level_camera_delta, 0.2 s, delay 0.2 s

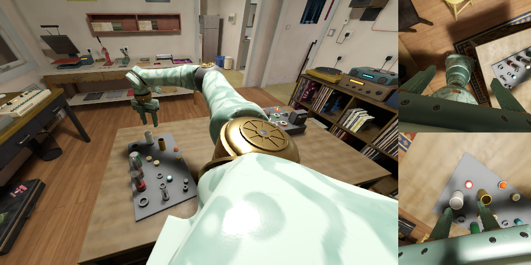R -233 398 569, 0 100 0, 94 0 -34, 50. L -345 170 21, 0 100 0, 31 0 95, 110. Base. Head -72 39. Camera 546, 0 63 78, 100 0 0

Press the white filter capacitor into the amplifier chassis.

R475529498500500501500 L501500500500500500500 B500500500
